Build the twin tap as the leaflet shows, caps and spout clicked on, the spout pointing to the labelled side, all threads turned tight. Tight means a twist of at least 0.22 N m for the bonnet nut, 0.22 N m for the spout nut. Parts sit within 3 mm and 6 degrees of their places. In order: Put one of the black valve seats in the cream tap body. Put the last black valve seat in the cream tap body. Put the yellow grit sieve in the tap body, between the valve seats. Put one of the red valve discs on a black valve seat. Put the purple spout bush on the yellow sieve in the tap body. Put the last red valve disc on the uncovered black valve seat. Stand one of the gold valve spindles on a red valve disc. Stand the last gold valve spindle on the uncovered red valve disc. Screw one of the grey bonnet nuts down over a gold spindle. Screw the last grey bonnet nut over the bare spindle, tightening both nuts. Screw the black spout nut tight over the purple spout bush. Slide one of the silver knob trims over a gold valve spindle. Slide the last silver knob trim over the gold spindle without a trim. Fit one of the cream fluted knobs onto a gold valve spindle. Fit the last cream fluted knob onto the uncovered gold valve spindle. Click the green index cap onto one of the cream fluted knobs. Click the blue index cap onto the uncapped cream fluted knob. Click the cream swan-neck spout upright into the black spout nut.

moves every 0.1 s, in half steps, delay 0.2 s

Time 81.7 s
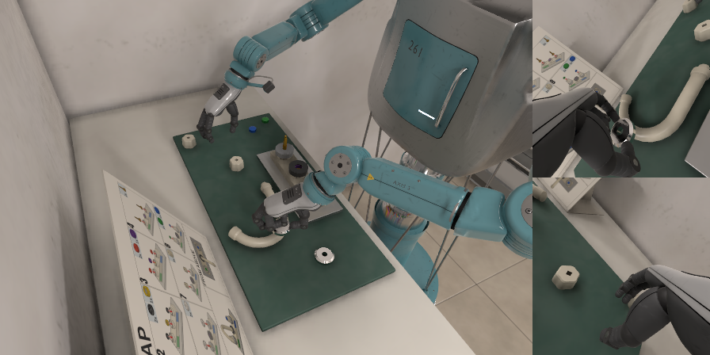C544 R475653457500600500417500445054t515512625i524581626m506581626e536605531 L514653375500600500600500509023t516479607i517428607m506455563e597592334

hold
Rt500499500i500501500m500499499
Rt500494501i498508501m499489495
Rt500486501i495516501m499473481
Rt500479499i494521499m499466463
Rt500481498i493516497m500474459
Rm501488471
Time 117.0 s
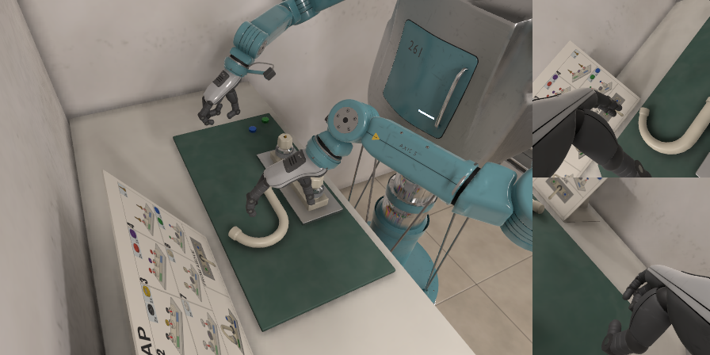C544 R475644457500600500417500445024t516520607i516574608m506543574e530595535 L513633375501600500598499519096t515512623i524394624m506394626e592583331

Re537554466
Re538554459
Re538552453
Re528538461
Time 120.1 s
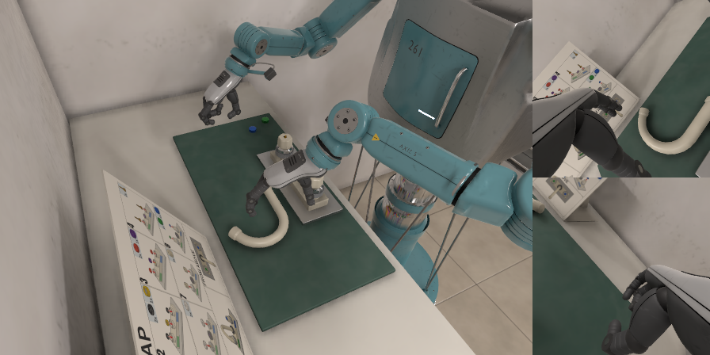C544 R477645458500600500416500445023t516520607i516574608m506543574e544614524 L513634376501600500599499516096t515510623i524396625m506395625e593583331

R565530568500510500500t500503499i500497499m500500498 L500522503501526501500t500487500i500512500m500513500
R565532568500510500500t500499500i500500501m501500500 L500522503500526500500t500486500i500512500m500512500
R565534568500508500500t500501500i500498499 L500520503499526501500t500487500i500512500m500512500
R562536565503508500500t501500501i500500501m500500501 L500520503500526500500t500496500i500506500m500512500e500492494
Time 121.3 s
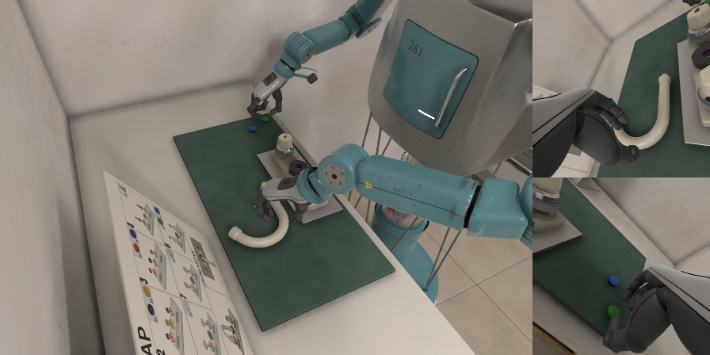C544 R505661488499600500409499458017t517524607i517569608m506543574e580609549 L513647377500600500591500459036t515479624i524428625m506428625e594582329

L500520503500526500500t500501500i500499500
L500520500500524500500m500499500
L500512500500516500500
hold
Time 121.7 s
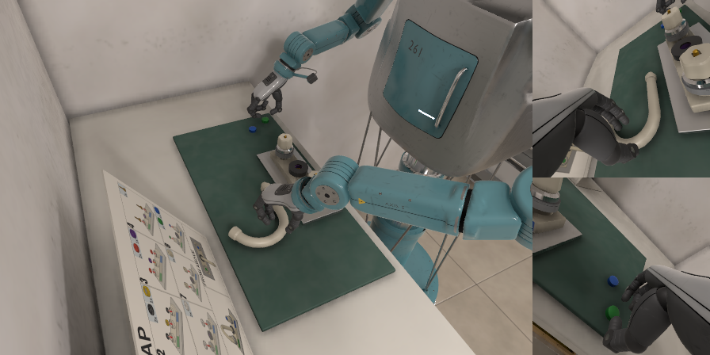C544 R505661488499600500409499458017t517524607i517570608m506543574e580609549 L513651378500600500582500443034t515477625i524429626m506428625e592582331

hold
L500500500
R500502500
R500510500
R500518500500500497500
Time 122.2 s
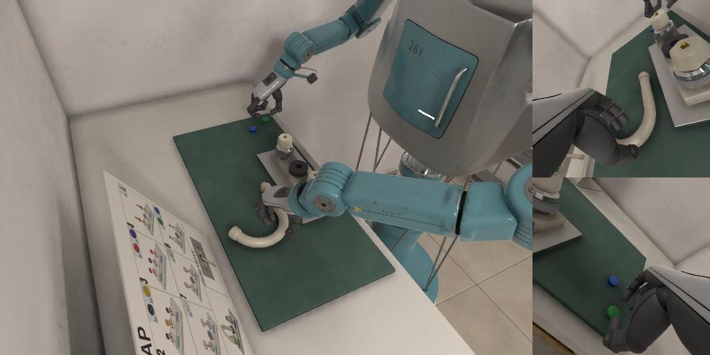C544 R505661488499600500409499458017t517524607i517570608m506543574e580609549 L513653378500600500578500437036t515478624i524428625m506428625e592582332

R499520501
R500518500t500503500i500497500
R500512500t500505500i500495500
hold
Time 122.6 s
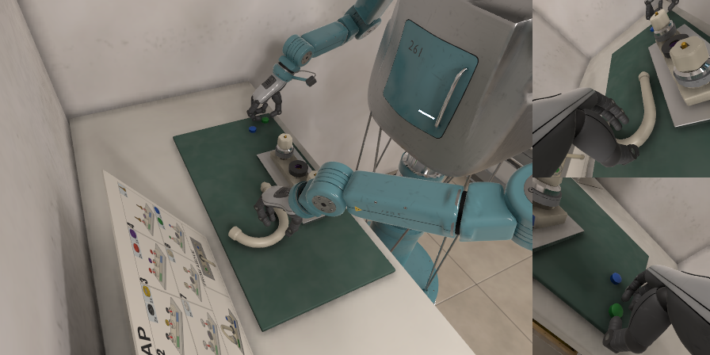C544 R505664488501600500409501458017t517524607i517570608m506543574e579609548 L513653378500600500578500437036t515478624i524428625m506428625e592583332

Ri501495500
R500500500i501495500
Rt501502500i501495500
Rt500498499i500499499
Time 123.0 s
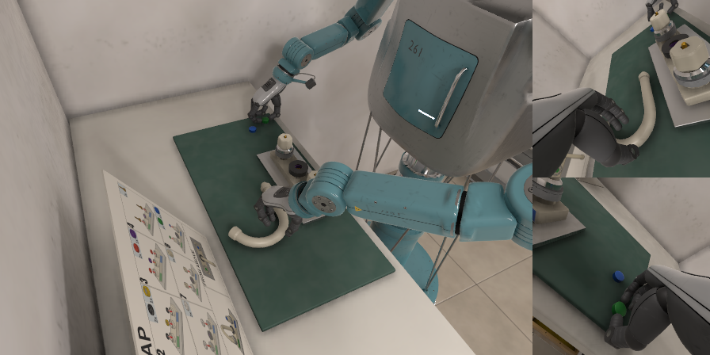C544 R505665488501600500409501458010t517529607i517565608m506543574e580610548 L513653378500600500578500437036t515478624i524428625m506428625e592583332

Rt500501498i500498498m500500499
Rt500503498i500497498m500500497
R500490500t501505498i501496498
R503476497500498500500m500500497
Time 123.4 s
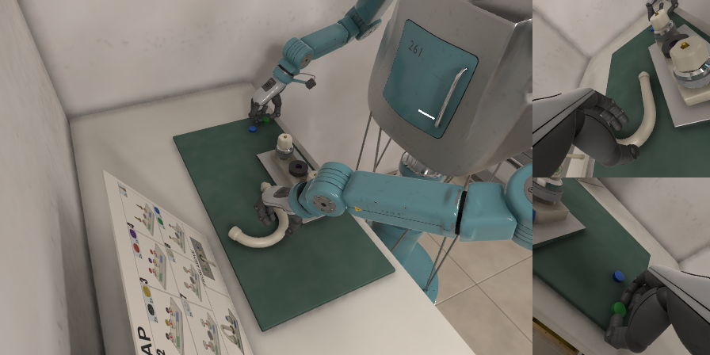C544 R505665488501600500409501458010t517528606i518562607m506543574e580610548 L513653378500600500578500437036t515478624i524428625m506428625e592583332

R506460481500494500500t500505498i501494498m500500497
R511448464500490500500m500500497
R517440443500486500500m500500497
R525440425500484500500m500500497
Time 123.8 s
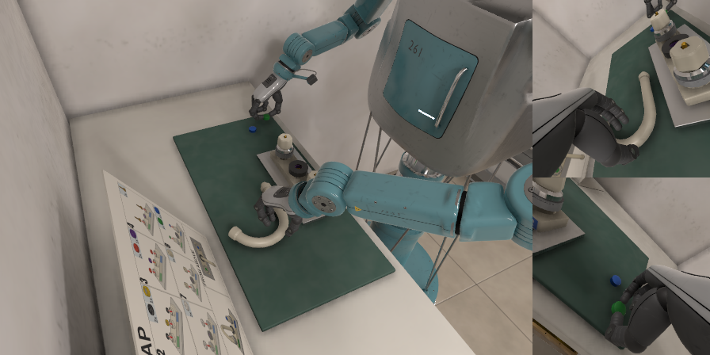C544 R506660486500600500410501456008t518530606i518562607m506544571e579609549 L513653378500600500578500437036t515478624i524428625m506428625e592583332

R530446414500484500500
R533452408499484499500i501493497m500500497
R531456404499484499500
R531460404500482500500m500500497
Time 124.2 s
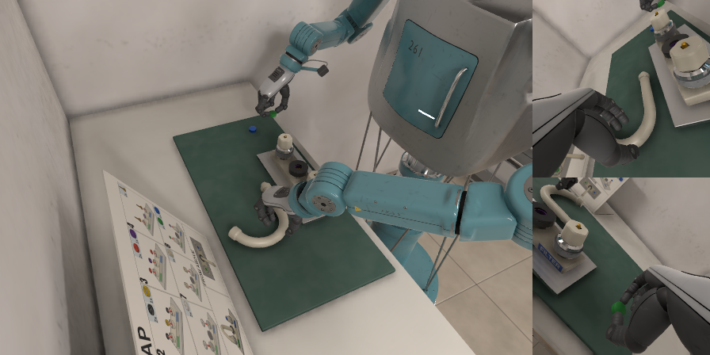C544 R510649474500600500415500448007t517530606i518562608m507544567e572612544 L513653378500600500578500437036t515478624i524428625m506428625e592583332

R533464402500482500500
R534466401499484499500
R534470401499484499500m500501499
R534476401500484500500
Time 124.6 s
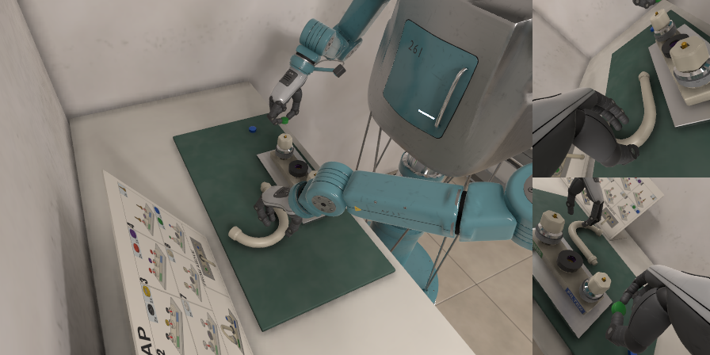C544 R518639451500600500423500436007t517530606i518562608m507544564e562620528 L513653378500600500578500437036t515478624i524428625m506428625e592582332

R532480399500484500500
R534484398499482499500
R535492397499482499500e465492422
R534502401499484501500e446480440
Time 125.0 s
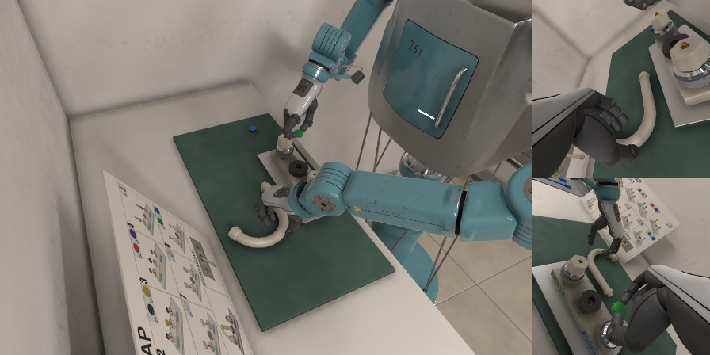C544 R524634432500600501430500429008t517530606i518562608m507545563e556624506 L513653378500600500578500437036t515478624i524428625m506428625e592582332

R526522421499486501500e448476466
R520538445499488499500e471486484
R509530473e491496498
hold
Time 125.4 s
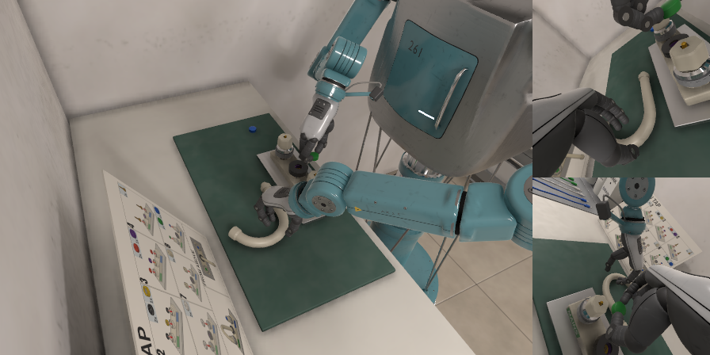C544 R532635409499600501440500420008t517530606i518562608m507545563e547621492 L513653378500600500578500437036t515478624i524428625m506428625e592583332

hold
hold
hold
R503506500501500501500t500506497i501491496
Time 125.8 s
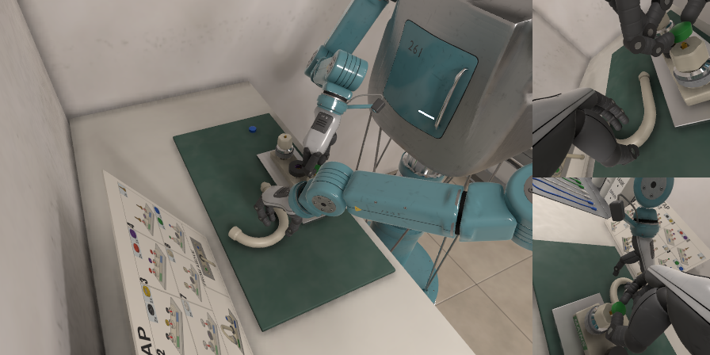C544 R533638405500600500442500418008t517530606i518562608m507545563e546621492 L513653378500600500578500437036t515478624i524428625m506428625e592583332

R504512498504500504500t501513494i503485492m500500501
R501514499t502519489i504480487
R500512500
R500516500t502521489i504479487
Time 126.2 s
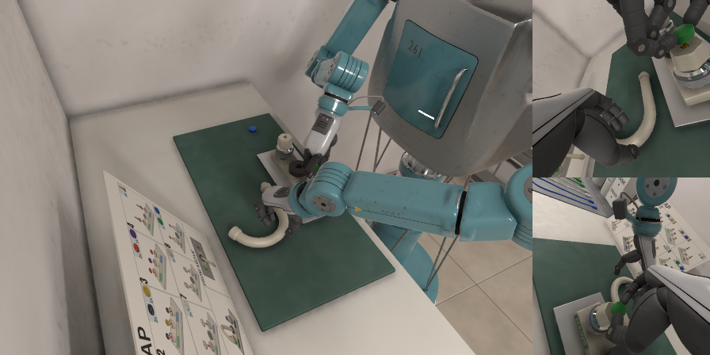C544 R533640406499600501442501418008t517530607i518562608m507545563e546621492 L513653378500600500578500437036t515478624i524428625m506428625e592583332

R501522501m500500499
R501526501
R501532501
R501532501
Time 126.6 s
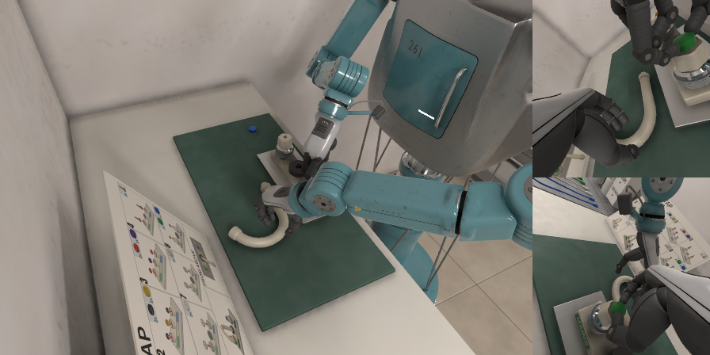C544 R533641405498600501442500418007t517531606i519562608m506545564e547621492 L513653378500600500578500437036t515478624i524428625m506428625e592583332

hold
R501520501
R501510501
R501504501
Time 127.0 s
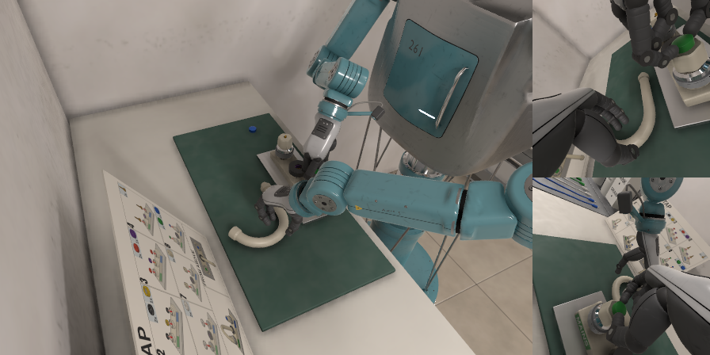C544 R533642405498600500442499418008t516530606i519562607m507545563e547621493 L513653379500600500578500437036t515478624i524428625m506428625e592583332

R501500501
hold
hold
hold
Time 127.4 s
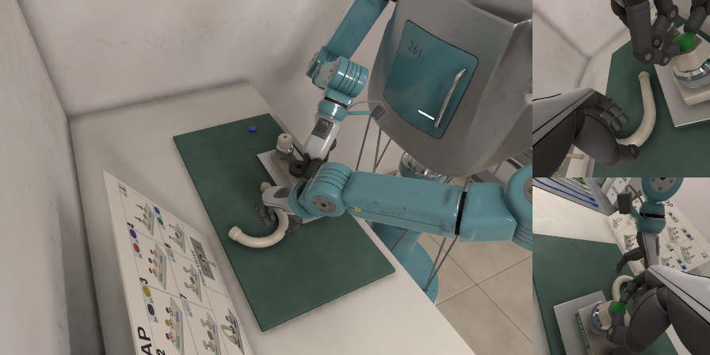C544 R533642405498600502442500418008t516530607i519562608m507545563e547621492 L513653378500600500578500437036t515478624i524428625m506428625e592583331

R501498501
R501496501
Rt504521487
R501496501
hold
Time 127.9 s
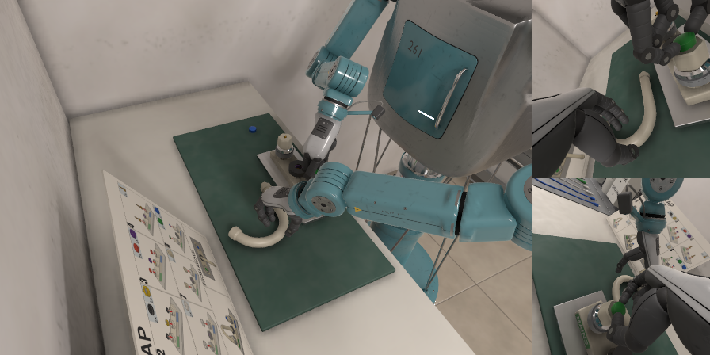C544 R533641405499600502442501418007t516531607i519562609m507545563e547621492 L513653378500600500578500437036t515478624i524428625m506428625e592583332

hold
hold
hold
hold
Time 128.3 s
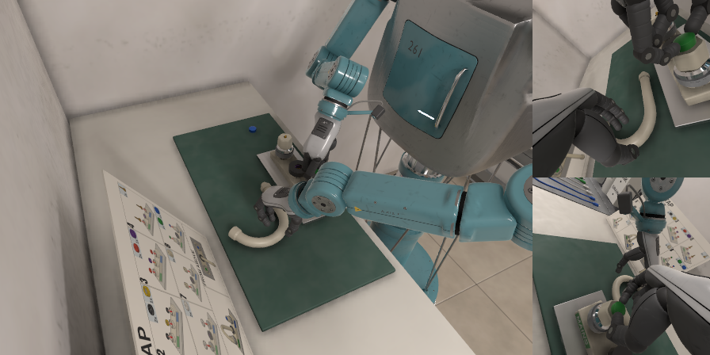C544 R533641405499600502442501418007t517531607i519562609m507545563e547621492 L513653378500600500578500437036t515478624i524428625m506428625e592583332

hold
hold
R503498500t502517491i502482489
R503500500t501507497i501492497
R503502500t500499500i499500500
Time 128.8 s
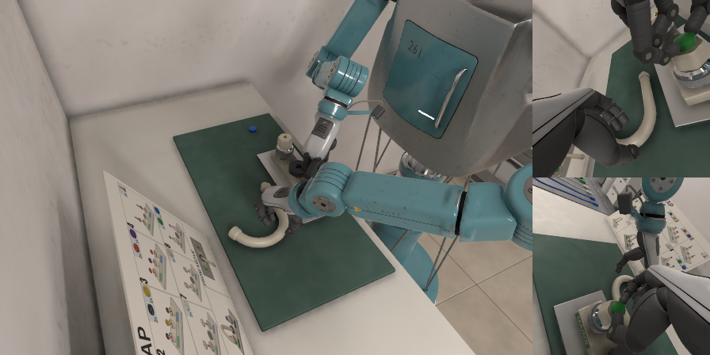C544 R533641406499600502442501418007t517531607i519562609m507545563e547621492 L513653378500600500578500437036t515478624i524428625m506428625e592583332

Ri499501500
Rt500497500i499502500
Rt500497500i499503500
Rt500494500i499506500m500500501
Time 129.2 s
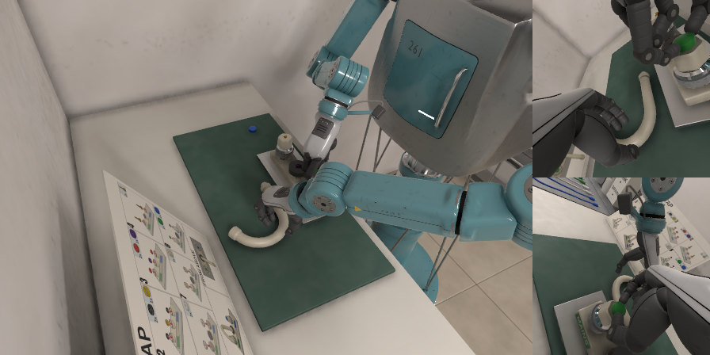C544 R533641405498600502442501418008t516531607i519563609m507545563e547621492 L513653378500600500578500437036t515478624i524428625m506428625e592583332

R499498501t500498500i499503499m500499504
R496484507500502500500t500496500i499505499m500500506
R489472517500504500500t500498499m500500506
R475476542499508499500i499502499m500500506
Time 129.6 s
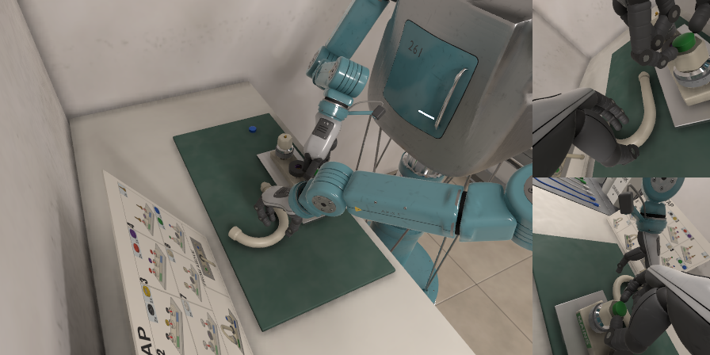C544 R534642406499600502442501418015t516525607i518568609m507544564e547621492 L513653378500600500578500437036t515478624i524428625m506428625e592583332

R462486568499514499500m500499505
R454496586500518500500m500499504
R452504591500518500500
R452510591500516500500e500484592
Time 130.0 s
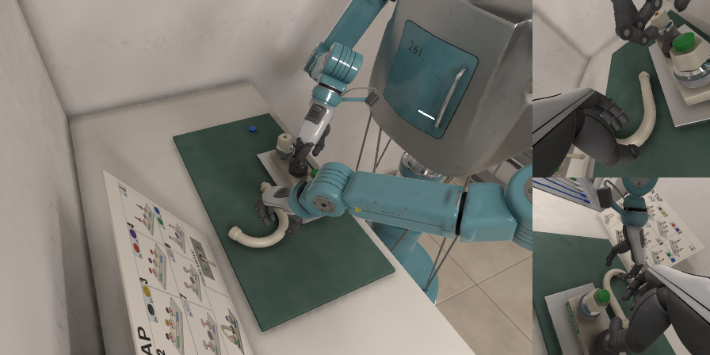C544 R529637414499600501437500422018t517524606i517570608m507544572e545621498 L513653378500600500578500437036t515478624i524428625m506428625e592583332

R452514591500516500500e503478592
R452518591500518500500e510476590
R453520590500518500500e514472586
R452524588500518500500
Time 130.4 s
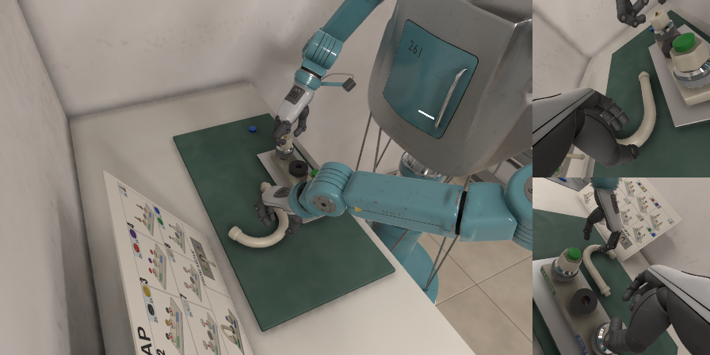C544 R518639434499600501428500431018t517524606i517570608m506543574e546617518 L513653378500600500578500437036t515478624i524428625m506428625e592583332

R452528588500518500500
R453532587500518500500
R456536584500518500500
R457544583500518500500
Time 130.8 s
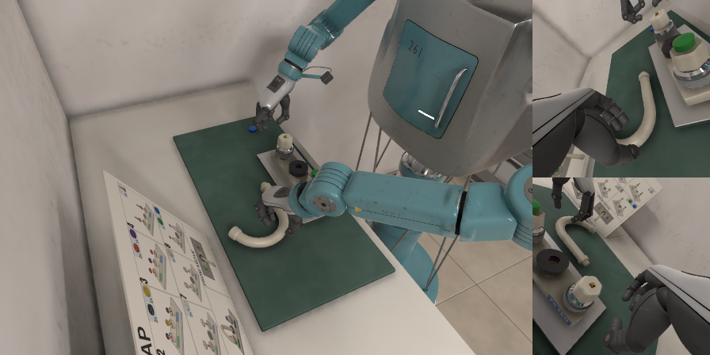C544 R508644453500600501419500441018t517524606i517570608m506543574e549611536 L513653378500600500578500437036t515478624i524428625m506428625e592583332

R459552577500518500500
R469558558499516501500
R479556538499512501500
R491536519500506500500
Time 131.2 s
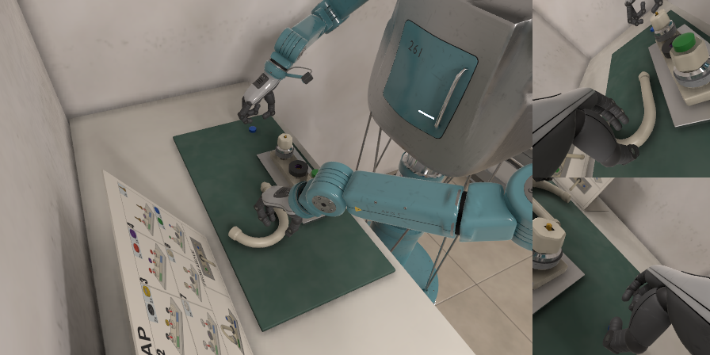C544 R499653471500600500412500452018t517524606i517570608m506543574e554604547 L513653378500600500578500437036t515478624i524428625m506428625e592583332

hold
hold
hold
R501508499500502500500
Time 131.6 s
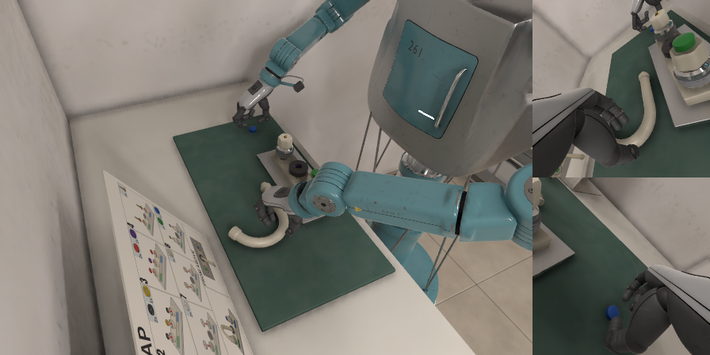C544 R496661476500600500410500457018t517524606i517570608m506543574e557604548 L513653378500600500578500437036t515478624i524428625m506428625e592583332

R503516500
R503520500
R501518499t500503500i500497500
R500512500t501505500i501495500
hold
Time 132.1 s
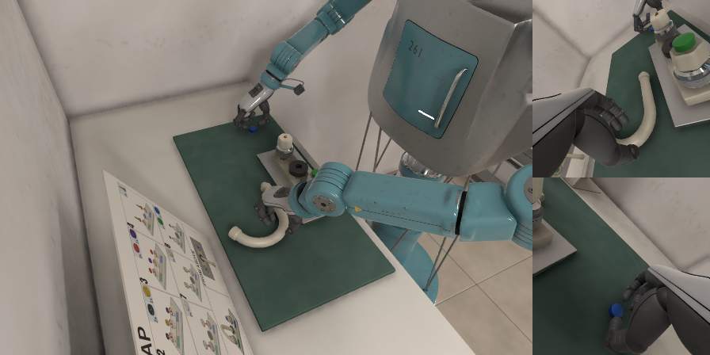C544 R496663476500600500409500458018t517524606i517570608m506543574e558606547 L513653378500600500578500437036t515478624i524428625m506428625e592583332

R500502500i501495500
Ri500495500
Rt500501500i500495500
Rt500502500i500495500
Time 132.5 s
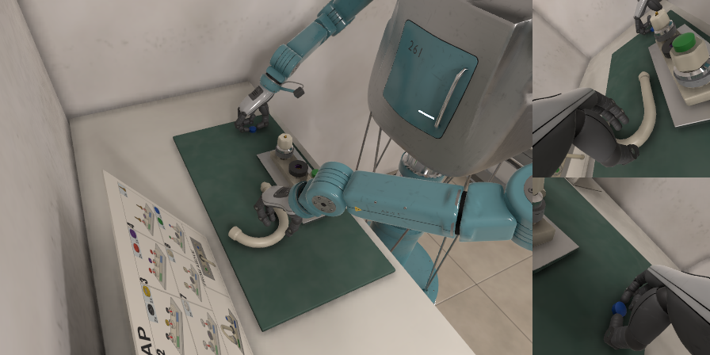C544 R496665476500600500409500458011t517528606i518565608m506543574e559606547 L513653378500600500578500437036t515478624i524428625m506428625e592583332

Rt500499500i500499500
R500498500t500502499i500498499m500500499
R500490500501498501500t500504498i501497497m500500497
R503478497501496501500
